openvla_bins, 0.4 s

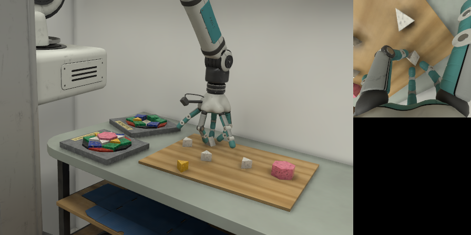R 113 64 1197, -7 96 27, 71 -14 69, 38, tips 0 -27 147, 112 -37 129, 16 22 147, -16 22 147, -112 -36 130. Base. Camera 416, 7 -96 -27

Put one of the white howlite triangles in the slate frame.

128 134 130 128 128 128 42 128 134 128 128 128 128 125 124 128 132 124 128 128 128 128 128 128 128
